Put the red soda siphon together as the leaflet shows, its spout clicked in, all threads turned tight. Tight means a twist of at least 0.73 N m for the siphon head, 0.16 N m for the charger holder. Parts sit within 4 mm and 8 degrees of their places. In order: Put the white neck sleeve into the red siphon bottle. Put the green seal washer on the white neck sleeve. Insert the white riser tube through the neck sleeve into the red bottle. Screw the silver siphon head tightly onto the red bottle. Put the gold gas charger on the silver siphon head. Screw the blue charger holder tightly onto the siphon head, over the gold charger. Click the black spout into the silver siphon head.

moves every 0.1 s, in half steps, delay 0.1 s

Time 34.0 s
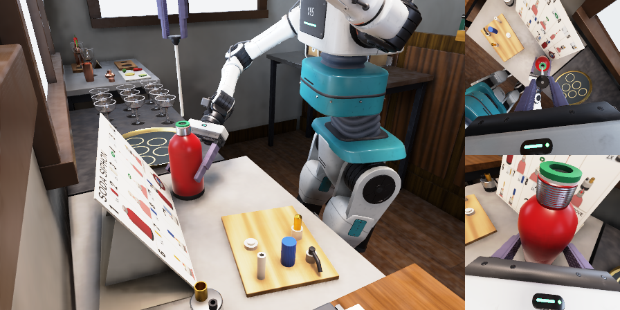C527 R461624460457559431415500553093e504564577 L464531465500600500401500517034e519487421

hold
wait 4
L500510503
L500522503
L499530501e499508490
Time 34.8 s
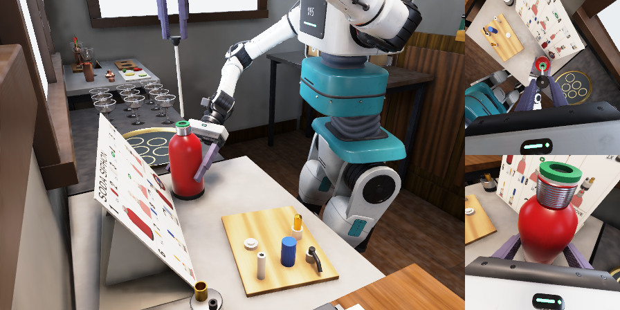C527 R461624460457559431415500553093e504564577 L464532466500600500401500517034e519488421

L499536501e500508489
L500546500
L501558499
L501574499
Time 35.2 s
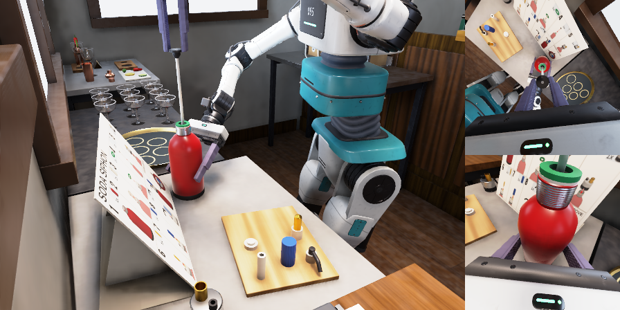C527 R461624460457559431415500553093e504564577 L463542466500600500401500517034e518492417

L500590500
L500596500
L501594499e495534483
L501592499
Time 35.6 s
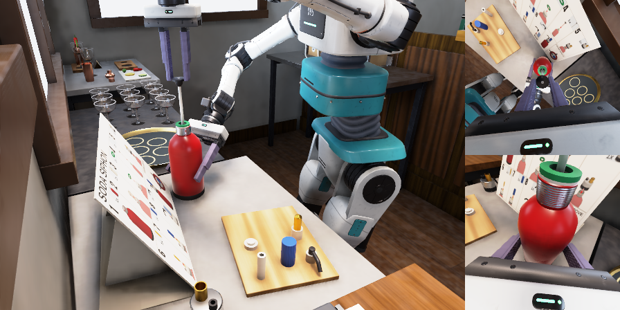C527 R461624460457559431415500553093e504564578 L464562466501600500401501517034e517500413

L501586501
L501570501
L499550499
L501534499
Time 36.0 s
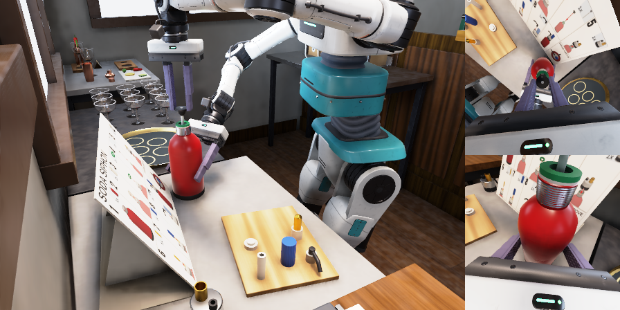C527 R461624460457559431415500553093e504564578 L464579465501600500401501517034e515508412

L501524499
L500520500
L499518501
hold
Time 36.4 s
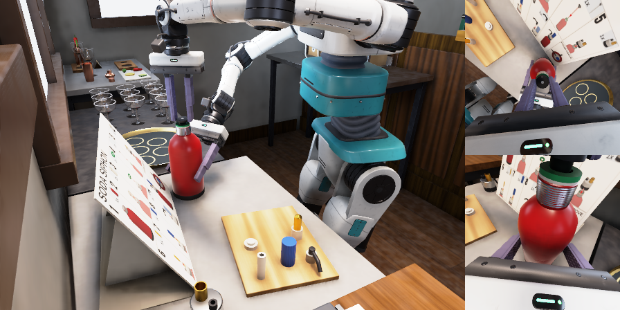C527 R461624460457559431415500553093e504564578 L464585465500600500401500517034e515510411

hold
hold
hold
L501500499
hold
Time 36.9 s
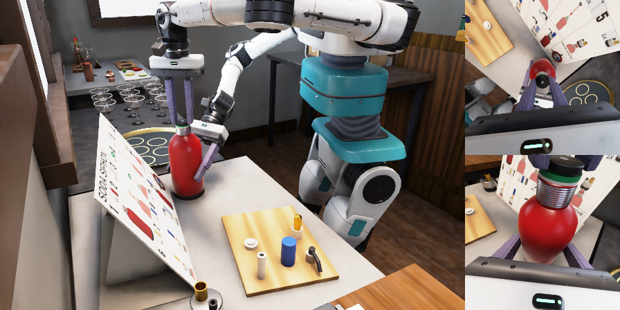C527 R461624460457559431415500553093e504564577 L464585465500600500401500517034e515510411

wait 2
L501500501500500500540
L501500501500500500540
L500498500500500500540
L500498500500500500540
L500500500500500500540
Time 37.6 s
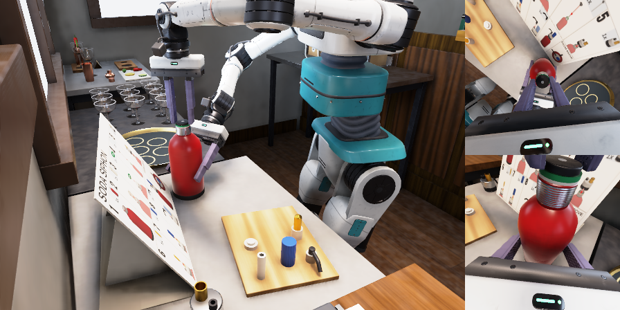C527 R461624460457559431415500553093e504564577 L464585465500600500401500517059e515510411

L500500500500500500521
hold
hold
hold
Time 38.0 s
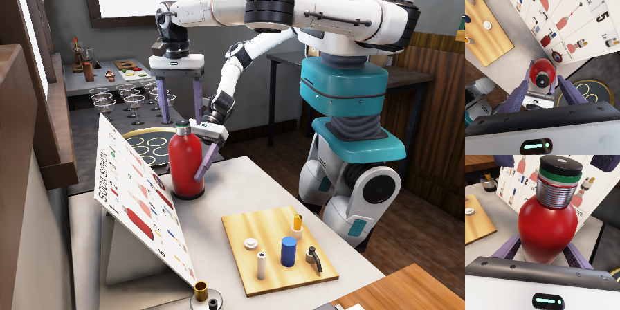C527 R461624460457559431415500553093e504564577 L464585465500600500401500517080e515511411

hold
L501492499
L501480499
L498474480
L493474449e518482472
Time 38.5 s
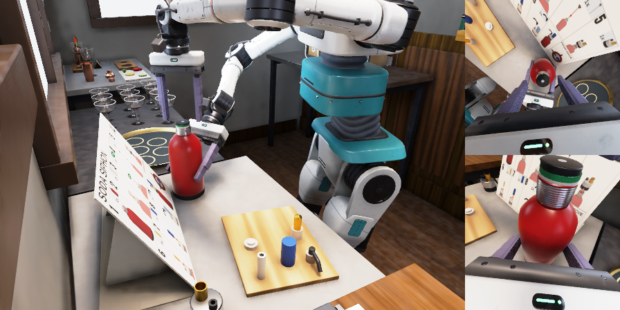C527 R461624460457559431415500553093e504564577 L464582464500600500401500517080e516509410

L489480422
L487490408
L489502401
L497510401
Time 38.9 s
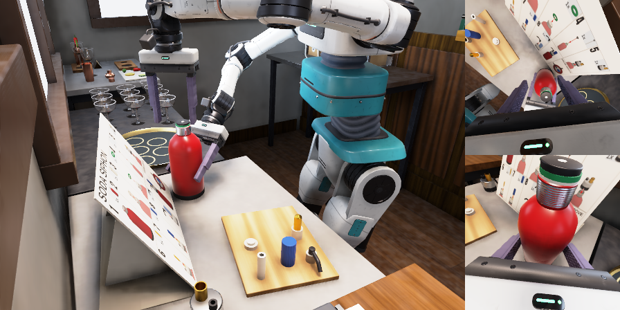C527 R461624460457559431415500553093e504564578 L461579444500600500401500517080e522509400

L506516401
L511522401e541508450
L515526403
L518528406
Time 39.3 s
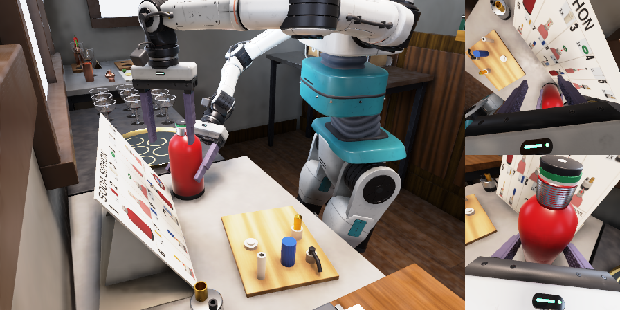C527 R461624460457559431415500553093e504564578 L464584422500600500401500517080e531511389

L524532406
L525534407
L527534409e543516464
L528536410e546512467
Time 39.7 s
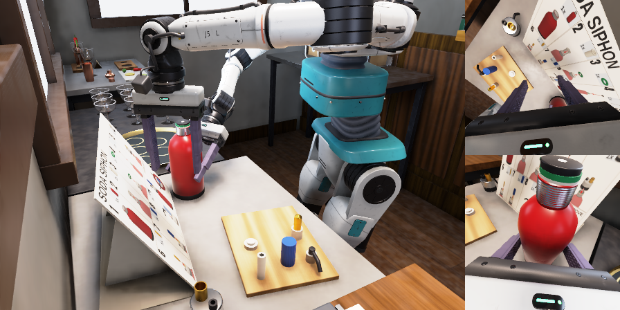C527 R461624460457559431415500553093e504564578 L469592402500600500401500517080e541516380

L529536412e542516471
L529538412e540516476
L529538412e540514478
L529538412e533514483
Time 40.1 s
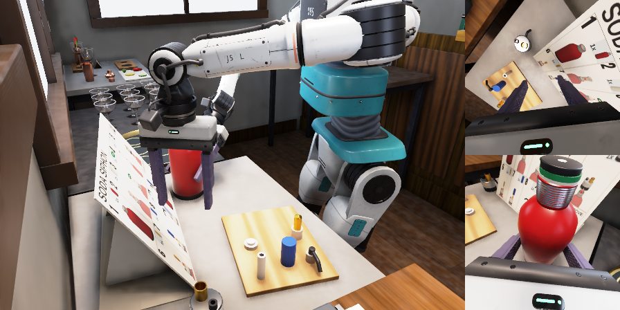C527 R461624460457559431415500553093e504564578 L476600382500600500401500517080e550519374

L529540412
L529542412
L528542419
L523540428
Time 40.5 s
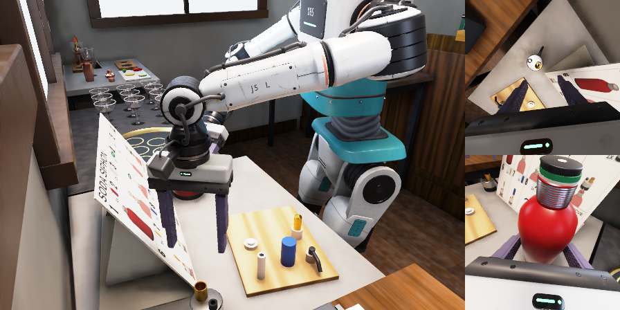C527 R461624460457559431415500553093e504564578 L483609363501600500401501517080e555523372

L516534449499500501500
L508528476
L502520493
L500508500
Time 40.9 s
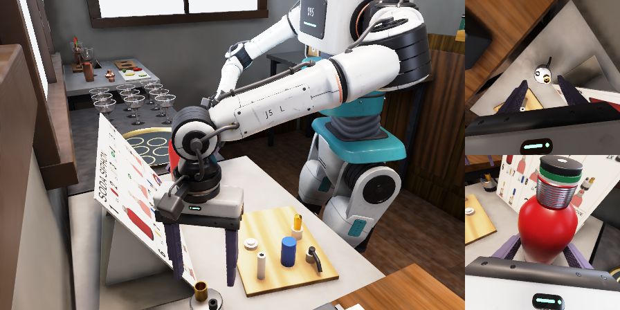C527 R461624460457559431415500553093e504564578 L485616356500600500401500517080e555526372

hold
hold
hold
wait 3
L500514500
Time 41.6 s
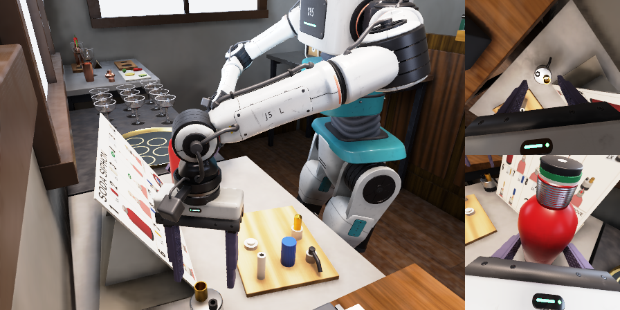C527 R461624460457559431415500553093e504564578 L485616356500600500401500517080e555526372

L500532500
L500544503
L500548503e487516507
L500550500e484512509
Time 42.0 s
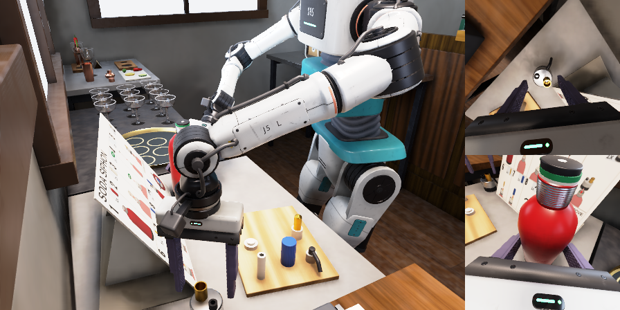C527 R461624460457559431415500553093e504564578 L485625356500600500401500517080e553529373

L500550500
L500548500
L500542500
L500530500
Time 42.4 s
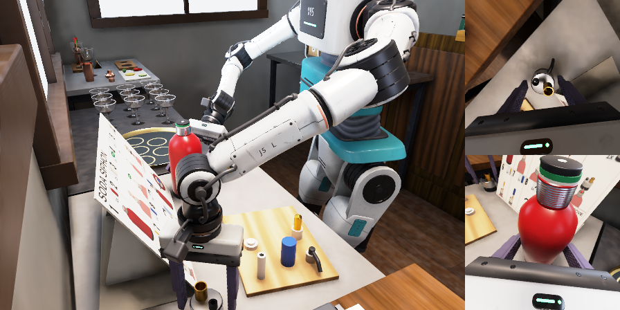C527 R461624460457559431415500553093e504564578 L485635356500600500401500517080e549534375

L500520500
hold
hold
hold
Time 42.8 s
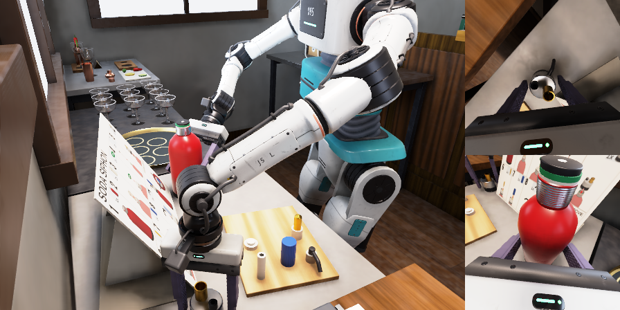C527 R461624460457559431415500553093e504564578 L485638356500600500401500517080e548535376

hold
L500500500500500500460
L500500500500500500460
L501500501500500500460
hold
L501500499500500500460
L500500500500500500490
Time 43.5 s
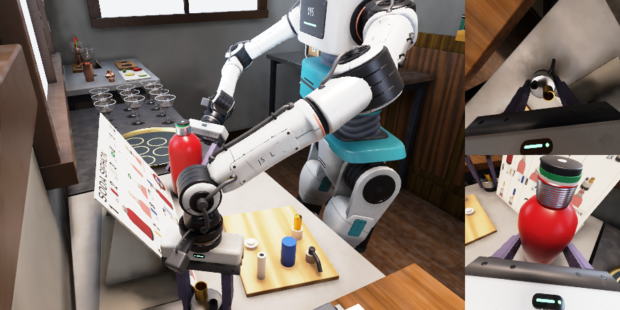C527 R461624460457559431415500553093e504564578 L485638356500600500401500517059e549535376

L500496500500500500490
L500480500500502500490
L499458501
L498430507500502500500
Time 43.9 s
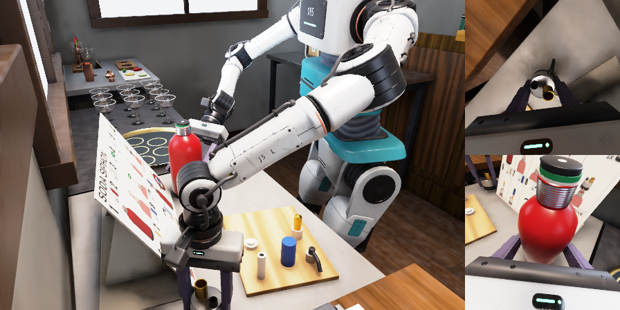C527 R461624460457559431415500553093e504564578 L485634356500600500402500518059e550533375

L497406511500504500500
L495398521500504500500
L495400532501506499500e517460489
L492406544501506499500e510464496
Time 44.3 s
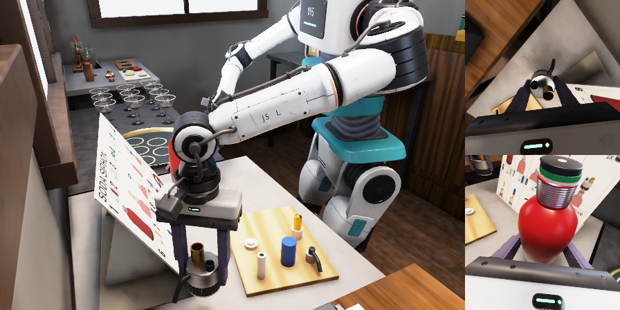C527 R461624460457559431415500553093e504564577 L484613361500600500402500521059e556524371

L490414553501504499500e507468499
L487422565500504500500e499474501
L485428572500506500500e489476505
L482436580501506499500e480476511
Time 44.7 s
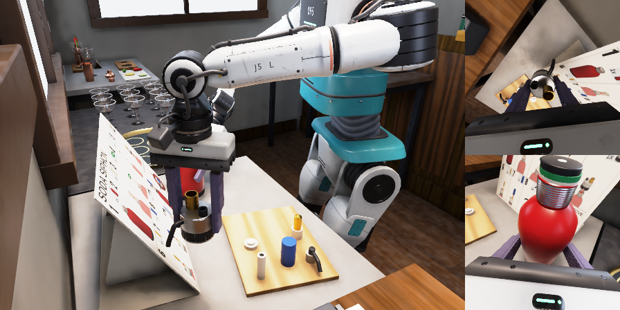C527 R461624460457559431415500553093e504564577 L481595375500600499403500525059e556518372

L482444586501506499500
L482452591
L480460593500504500500
L480466596
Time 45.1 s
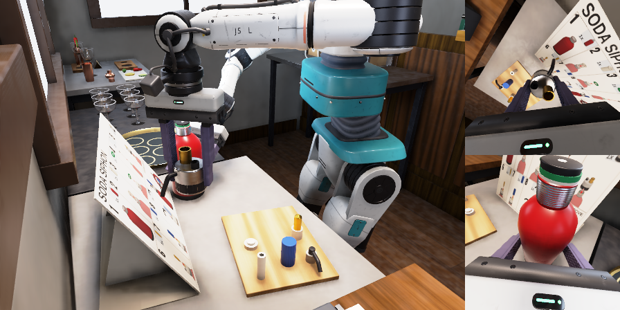C527 R461624460457559431415500553093e504564578 L476584394500600499404500528059e549514375

L480470598503504500500e460478527
L479474600503504500500
L479476597500504500500
L480476598500504500500
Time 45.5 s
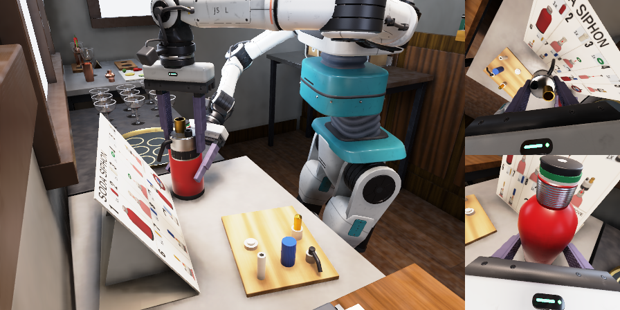C527 R461624460457559431415500553093e504564577 L472578416500600500405501531059e538510383

L480476598
L480476598501502501500e452480551
L479476600501504501500e452480557
L479478600500504500500e453482564
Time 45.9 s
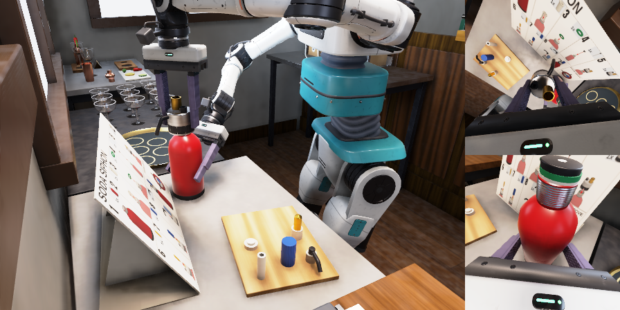C527 R461624460457559431415500553093e504564577 L467573438500600500406500533059e527506394

L479482597500504500500e456486567
L481484587501506501500e463490560
L485490575501506501500e472494552
L492504546501504501500
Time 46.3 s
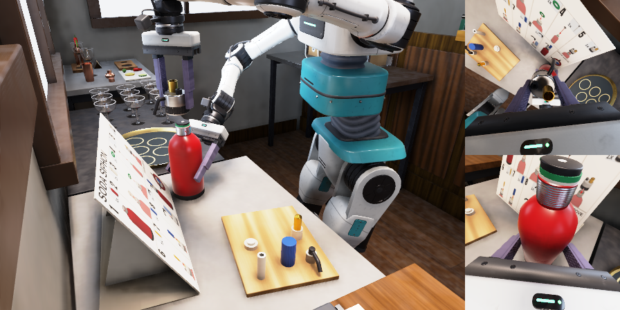C527 R461624460457559431415500553093e504564577 L462570458500600500407501537059e518504408

L495512521
L498510504
L500502500500502500500
hold
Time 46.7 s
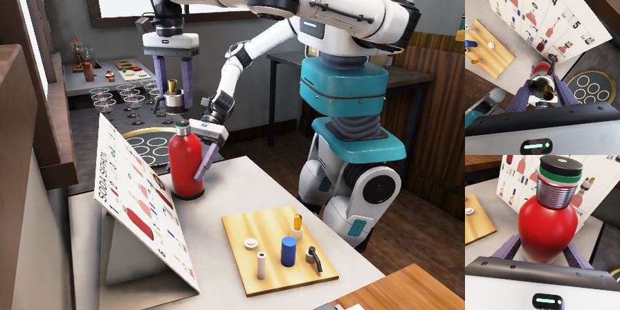C527 R461624460457559431415500553093e504564578 L462572460500600500408500538059e517505410

hold
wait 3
L505506509
L509514519500498500500
L511520523
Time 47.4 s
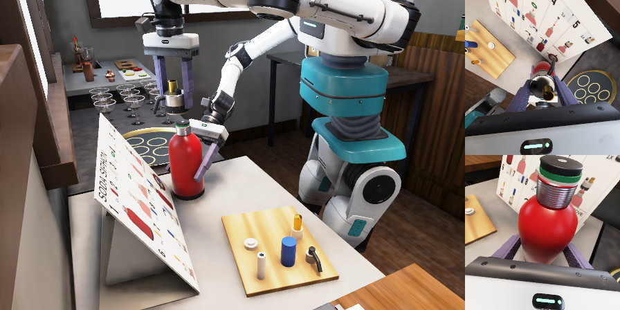C527 R461624460457559431415500553093e504564578 L462573462500600500408500538059e517505410

L509524521
L508528514
L504526507
L501522501
